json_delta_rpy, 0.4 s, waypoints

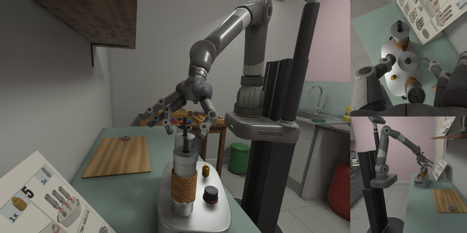R 424 452 271, 19 57 -80, 96 -29 3, 66, tips 0 -46 176, 30 125 157, 0 44 178, -30 124 157. Base. Camera 446 896 419, 2 -97 -24, -100 -3 4

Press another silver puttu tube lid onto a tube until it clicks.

{"arm": {"position": {"x": 0.2, "y": -1.3, "z": 9.8}, "rotation": {"roll": 0.1, "pitch": 0.0, "yaw": 0.1}, "index": {"index_x": 0.0, "index_y": 0.2, "index_z": 0.3}, "middle": {"middle_x": 0.0, "middle_y": 0.5, "middle_z": 0.4}, "ring": {"ring_x": 0.0, "ring_y": -0.3, "ring_z": 0.2}}}
